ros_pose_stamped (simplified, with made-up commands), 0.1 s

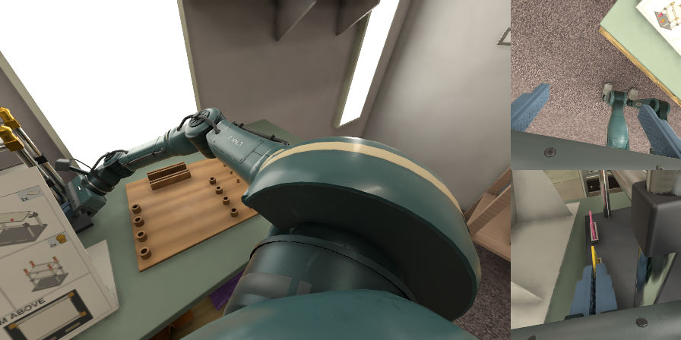R 649 -132 53, 31 86 -41, 94 -33 4, 3. L 415 339 190, 0 0 -100, 0 -100 0, 110. Base. Head -64 38. Camera 67 -77 463, 34 -71 -62, -90 -44 0
right_pose: {position: {x: 0.6490, y: -0.1317, z: 0.0532}, orientation: {x: -0.677, y: -0.496, z: -0.452, w: 0.303}}
right_gripper: {position: 0.0028}
left_pose: {position: {x: 0.4149, y: 0.3392, z: 0.1905}, orientation: {x: 1.000, y: 0.000, z: 0.000, w: 0.000}}
left_gripper: {position: 0.1100}
base: {forward: 0.0000, left: 0.0000, turn_left: 0.000}
head: {pan: -1.117, tilt: 0.669}

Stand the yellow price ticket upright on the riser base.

right_pose: {position: {x: 0.6490, y: -0.1317, z: 0.0522}, orientation: {x: -0.677, y: -0.496, z: -0.451, w: 0.304}}
right_gripper: {position: 0.0128}
left_pose: {position: {x: 0.4150, y: 0.3392, z: 0.1904}, orientation: {x: 1.000, y: 0.000, z: 0.000, w: 0.000}}
base: {forward: 0.0000, left: 0.0001, turn_left: 0.000}
